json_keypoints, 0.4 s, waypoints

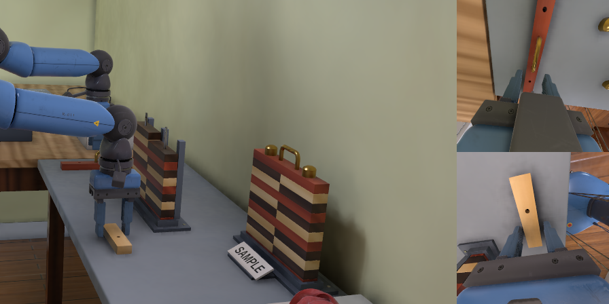R 401 -165 20, 0 0 -100, -100 -3 0, 44. L 469 373 73, 0 0 -100, 1 -100 0, 44. Base. Camera 85 -1489 520, 38 90 -23, 93 -37 9
{"right": {"points": [401.4, -164.4, 139.9, 433.4, -163.9, 19.9, 369.1, -166.0, 20.0]}, "left": {"points": [469.2, 373.2, 193.4, 469.5, 340.9, 73.5, 469.1, 405.0, 73.4]}, "base": [0.0, 0.0, 0.000]}

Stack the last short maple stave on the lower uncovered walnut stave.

{"right": {"points": [401.6, -164.3, 140.0, 415.1, -164.4, 19.9, 387.8, -165.3, 20.0]}, "base": [-0.1, 0.1, 0.000]}
